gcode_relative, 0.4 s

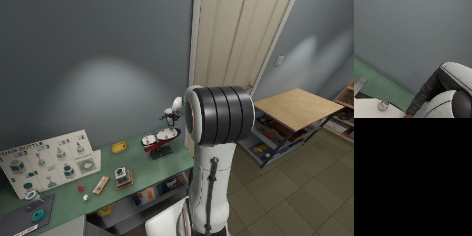R 601 -142 212, 0 0 -100, 99 -11 0, 1, tips 22 50 176, 23 81 178, 10 64 89, -14 61 79, -31 59 72. Base. Camera 16 116 835, 67 -36 -65, -47 -88 0

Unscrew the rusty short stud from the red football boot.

G91 G1 X0.4 Y0.2 Z0.0 A0.7 B-0.3 C12.5 S0.3
